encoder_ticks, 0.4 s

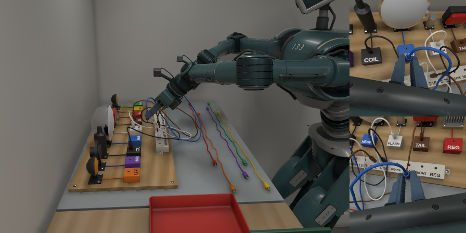R joints 91 56 -98 118 -126 50 51, 533 -162 129, 65 29 -71, 42 -91 1, 12. L joints 96 30 -103 96 -128 55 67, 611 71 129, 68 -18 -71, -26 -97 0, 12. Torso joints 354. Base. Camera 514 1242 494, 1 -95 -30, -100 -1 0
3088,2687,931,3386,609,2617,2628,12,3135,2392,875,3143,597,2671,2813,12,354,0,0,2048

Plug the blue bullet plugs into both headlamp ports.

3084,2646,908,3317,609,2579,2617,0,3137,2392,876,3142,599,2672,2811,0,353,0,0,2048
